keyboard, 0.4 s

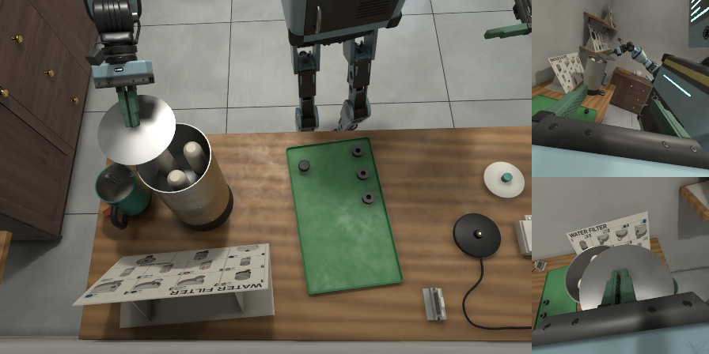R -332 748 428, 5 61 -79, -100 0 -6, 5. L 408 679 627, -99 9 -11, -12 -12 99, 110. Base. Camera 1148, -6 93 36, 100 6 0

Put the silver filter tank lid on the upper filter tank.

R> d52 f8 s37 x5
